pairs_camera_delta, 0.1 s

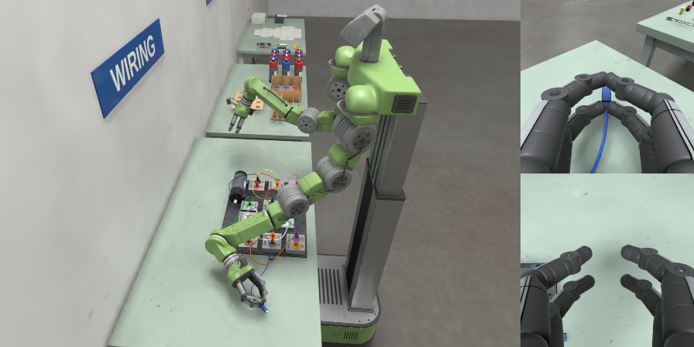R -131 -231 1848, -40 72 57, 8 -59 80, 29, tips 18 -23 147, 18 23 147, -18 23 147, -18 -23 147. L 0 425 1219, 60 71 -37, -77 38 -52, 0, tips 18 3 145, 18 -5 147, -18 -8 147, -18 7 147. Base. Camera 1925, 0 -81 -59

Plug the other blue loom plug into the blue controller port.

R: position x=-1 y=+1 z=+0 grip=-1 thumb thumb_x=+0 thumb_y=+0 thumb_z=+0 index index_x=+0 index_y=+0 index_z=+0 middle middle_x=+0 middle_y=+0 middle_z=+0 ring ring_x=+0 ring_y=+0 ring_z=+0 | L: position x=-35 y=-36 z=+8 rotation rx=+5.6 ry=-6.2 rz=+1.7 thumb thumb_x=+0 thumb_y=-37 thumb_z=-30 index index_x=+0 index_y=+52 index_z=-53 middle middle_x=+0 middle_y=+52 middle_z=-50 ring ring_x=+0 ring_y=-51 ring_z=-52 | base forward=+0 left=+0 turn_left=+0.0
